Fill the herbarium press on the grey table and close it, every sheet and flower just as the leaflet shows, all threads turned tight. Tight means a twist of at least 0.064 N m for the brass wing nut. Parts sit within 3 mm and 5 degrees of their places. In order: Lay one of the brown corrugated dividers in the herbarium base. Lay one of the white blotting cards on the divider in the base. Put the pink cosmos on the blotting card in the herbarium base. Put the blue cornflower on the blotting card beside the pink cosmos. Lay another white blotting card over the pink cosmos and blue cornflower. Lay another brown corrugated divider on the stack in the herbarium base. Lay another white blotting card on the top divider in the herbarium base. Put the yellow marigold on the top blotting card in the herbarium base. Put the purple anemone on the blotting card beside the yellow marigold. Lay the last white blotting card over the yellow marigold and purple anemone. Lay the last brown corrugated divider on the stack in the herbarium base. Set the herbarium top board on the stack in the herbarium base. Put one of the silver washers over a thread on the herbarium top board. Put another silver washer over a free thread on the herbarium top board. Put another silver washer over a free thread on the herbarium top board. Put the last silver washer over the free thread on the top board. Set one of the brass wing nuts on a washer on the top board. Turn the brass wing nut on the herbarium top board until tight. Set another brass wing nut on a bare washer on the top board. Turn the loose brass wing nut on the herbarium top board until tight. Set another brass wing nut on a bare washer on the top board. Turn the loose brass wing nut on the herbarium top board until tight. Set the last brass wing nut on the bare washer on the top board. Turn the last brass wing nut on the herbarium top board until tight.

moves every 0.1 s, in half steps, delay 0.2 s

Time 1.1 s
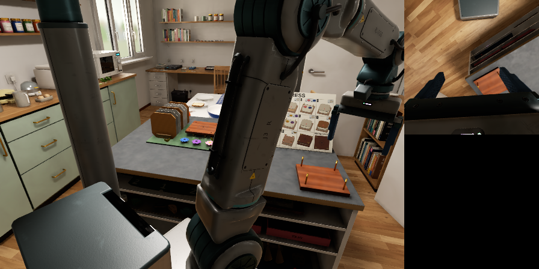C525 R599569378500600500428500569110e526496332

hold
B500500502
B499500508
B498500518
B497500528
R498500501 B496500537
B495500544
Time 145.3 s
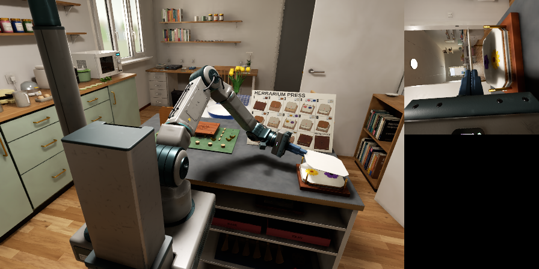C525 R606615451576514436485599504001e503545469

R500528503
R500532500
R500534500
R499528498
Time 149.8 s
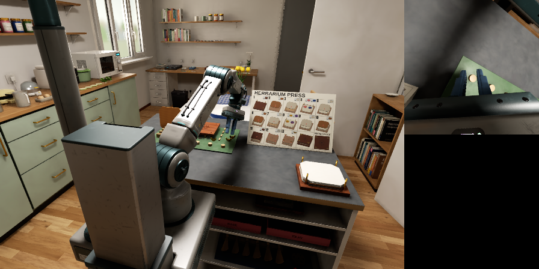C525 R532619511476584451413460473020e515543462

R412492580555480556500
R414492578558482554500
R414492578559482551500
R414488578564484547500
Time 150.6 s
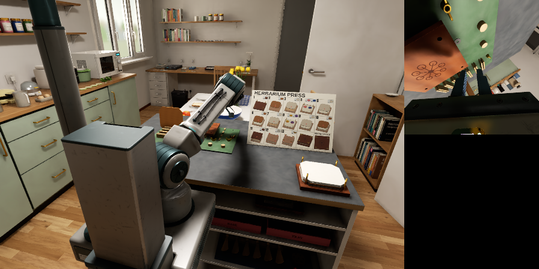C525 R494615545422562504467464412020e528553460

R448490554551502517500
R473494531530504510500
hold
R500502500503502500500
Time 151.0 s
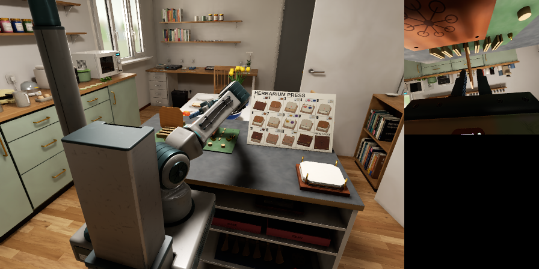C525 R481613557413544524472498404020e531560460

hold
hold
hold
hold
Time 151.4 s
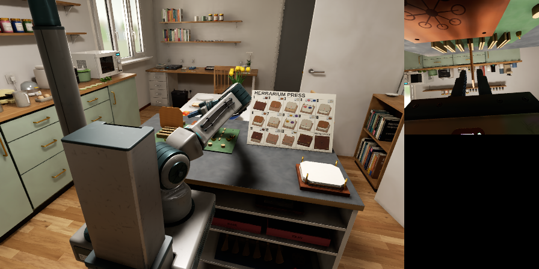C525 R481613558413543526471500404020e532560459

R500502500
R498502501
hold
hold
hold
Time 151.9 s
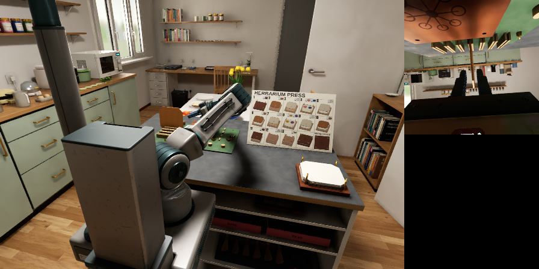C525 R481613558413543526471500404020e532560459

R485496504
R467494510500498500500
R453496514
R453502514
R463506511
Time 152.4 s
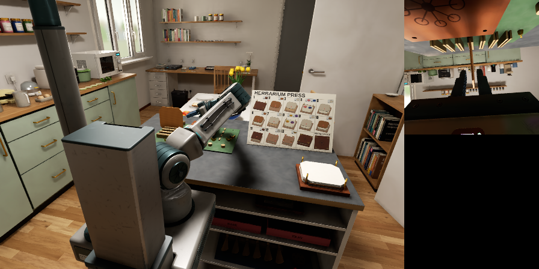C525 R477613559413543525472500404020e529560461

R473508508
R485506504
hold
R500500500
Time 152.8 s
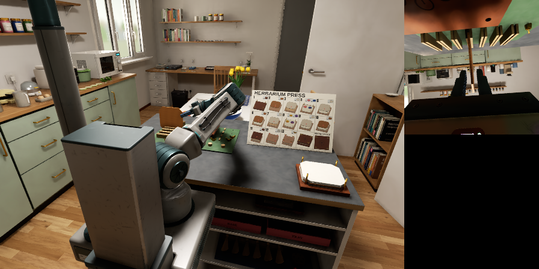C525 R469614561413543525472500404020e527561464

hold
R500500500500500500480
hold
hold
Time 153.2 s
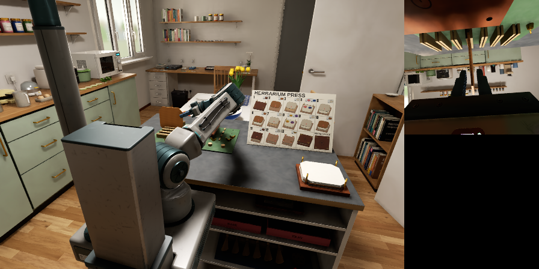C525 R469614562413543525472500404014e527561464

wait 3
R500482500
R500462500
R502440499
R505432494496500498500
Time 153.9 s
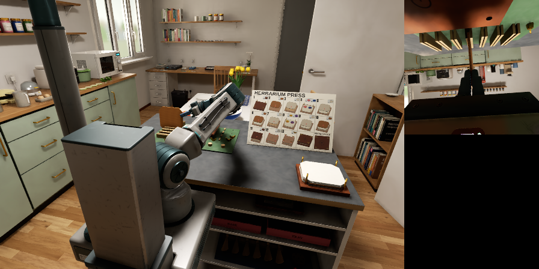C525 R469612562413543526472500404003e526559463

R531426471475504484500
R558430444453508471500
R577432426441512462500
R585444423440516458500
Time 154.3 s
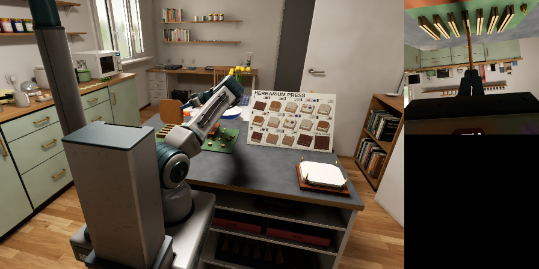C525 R473598558417551522469492405003e522544458

R589458422442520456500
R591472418443522455500
R598484418446524453500
R603492417450526450500
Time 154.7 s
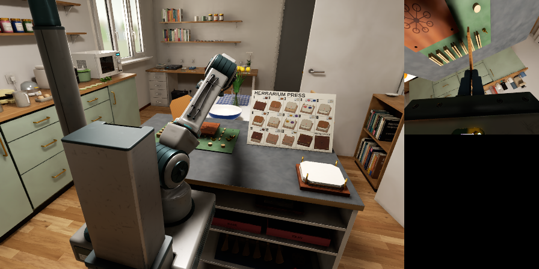C525 R490587542438578505452466419003e514530452

R607498413453528448500
R609500412454530447500
R610502411458530444500
R613502411462532441500
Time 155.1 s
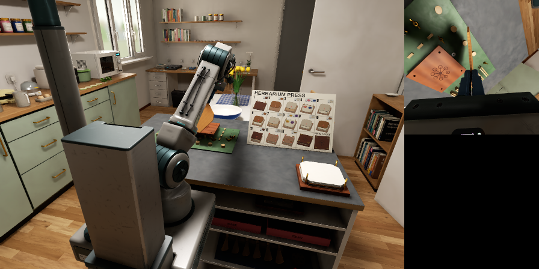C525 R511585525467593485425464444003e508523449

R615504410465532438500
R618506410468532439500
R618508410471530436500e489484486
R618510410477528434500e491486484
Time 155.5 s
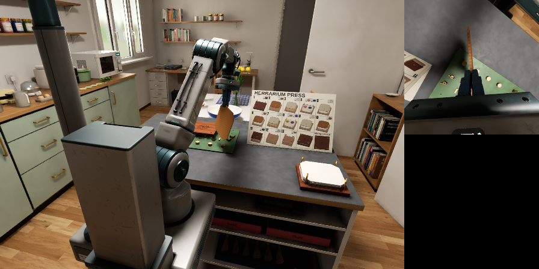C525 R534585507500593464405488470003e504519446

R616512411481526432500e489488488
R614514413485526431500
R614518415488524431500
R611524415491520432500
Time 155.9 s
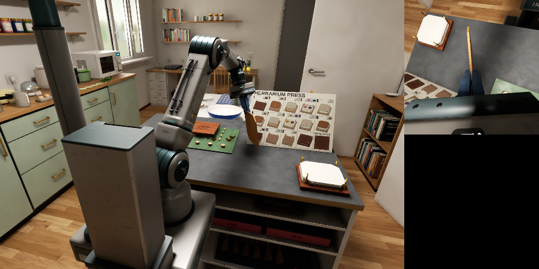C525 R558587489531579448405530489003e502516443

R608532418492516430500
R603538421497514430500
R599550425500510434500
R589564429501506439500e526548541
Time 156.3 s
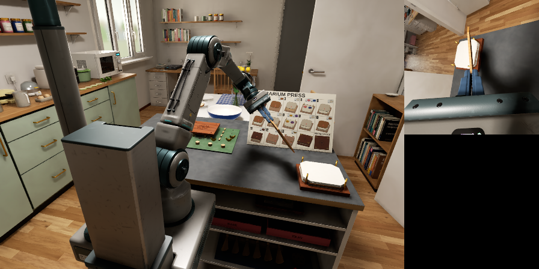C525 R580591472556555438429571499003e503518446

R583578434501504442500
R574584439502502446500
R562578450502500456500
R546562462502498466500
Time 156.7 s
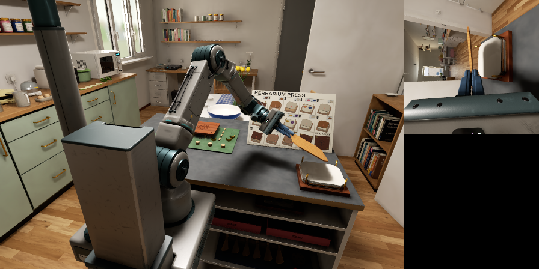C525 R598604458571527435466594503003e508530456

R527538477501498482500
hold
hold
hold
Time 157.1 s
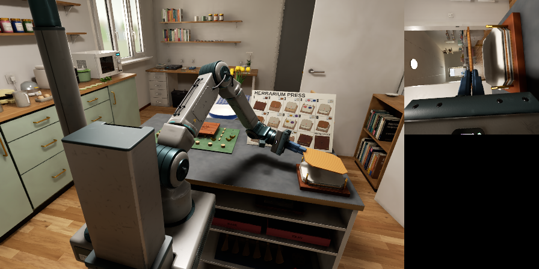C525 R606614451575513436486599503003e512540461

R502504499500500500500
R500510497
R500520497
R499528498
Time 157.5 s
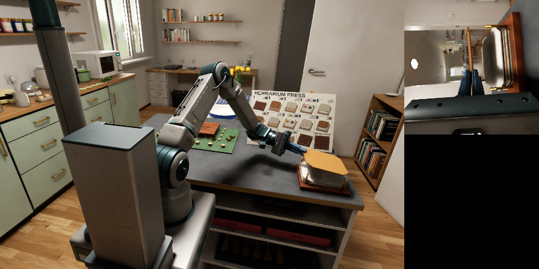C525 R606615451575513436486599504003e512540462

R500532500
R500530500
R500528500
R499520498
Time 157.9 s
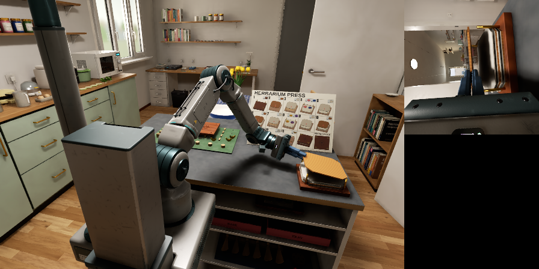C525 R606620451575513436486599503003e513545464

R499512498
hold
hold
hold
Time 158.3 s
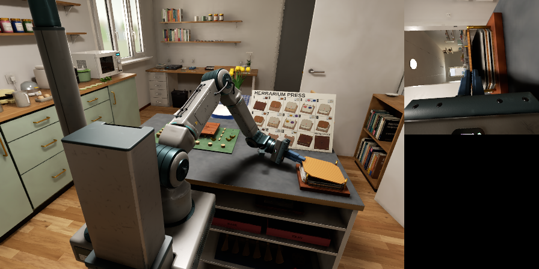C525 R606624451575513436486599503003e514547465

R500500500502500499519
hold
R500500500500500500500
hold
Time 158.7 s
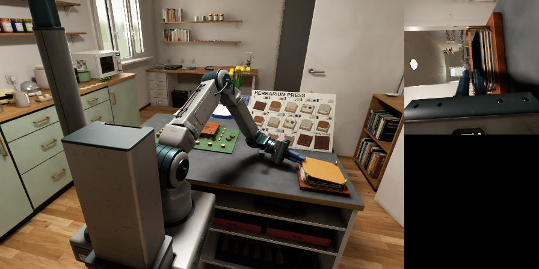C525 R606624451576513436486599504022e514547465

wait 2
R492500506
R485500514
R477500520
R474500522
